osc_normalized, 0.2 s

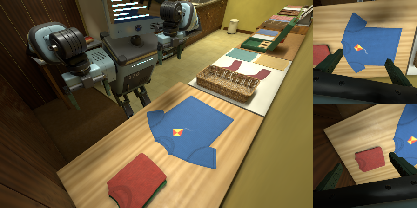R 457 -422 415, 0 0 -100, 0 100 0, 110. L 435 -6 429, 0 0 -100, 16 99 0, 100. Base. Camera 943 -495 766, -59 45 -67, 63 77 -4

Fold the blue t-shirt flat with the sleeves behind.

[0.000, 0.000, 0.000, 0.000, 0.000, 0.000, -1.00, 0.014, 0.106, -0.138, 0.003, 0.011, -0.138, -0.75, 0.000, 0.000, 0.000]
